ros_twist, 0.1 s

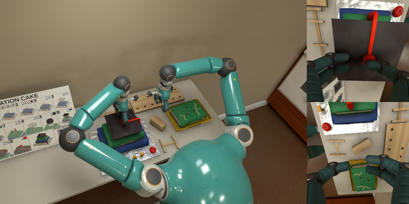R 422 -24 219, 1 -1 -100, 99 -11 1, 27, tips 0 -23 129, 12 22 130, -12 22 130. L 456 179 194, -1 1 -100, -100 9 1, 30, tips 0 23 126, 12 -24 131, -12 -24 131. Base. Camera -171 463 1133, 52 -39 -76, -48 -87 11

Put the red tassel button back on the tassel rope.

right_twist: {linear: {x: 0.000, y: 0.000, z: 0.000}, angular: {x: 0.00, y: 0.00, z: 0.00}}
right_gripper: {position: 0.027}
right_thumb: {thumb_x: 0.000, thumb_y: 0.000, thumb_z: 0.000}
right_index: {index_x: 0.000, index_y: 0.000, index_z: 0.000}
right_middle: {middle_x: 0.000, middle_y: 0.000, middle_z: 0.000}
left_twist: {linear: {x: -0.006, y: -0.001, z: 0.010}, angular: {x: 0.00, y: 0.00, z: 0.00}}
left_gripper: {position: 0.037}
left_thumb: {thumb_x: 0.000, thumb_y: 0.010, thumb_z: 0.004}
left_index: {index_x: 0.000, index_y: 0.000, index_z: 0.000}
left_middle: {middle_x: 0.000, middle_y: 0.000, middle_z: 0.000}
cmd_vel: {linear: {x: 0.000, y: 0.000}, angular: {z: 0.00}}
